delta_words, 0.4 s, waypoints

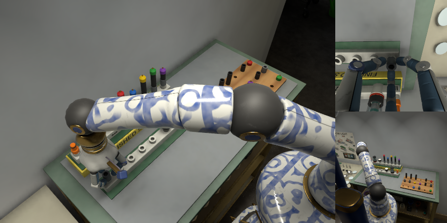R -173 689 349, 0 100 0, -96 -1 -29, 24, tips 0 -20 145, 17 11 146, -17 10 146. Base. Camera 770, -1 77 64, 100 1 0

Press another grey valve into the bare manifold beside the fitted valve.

R right 1 up 6 open 8t500497501i503502501m496503501
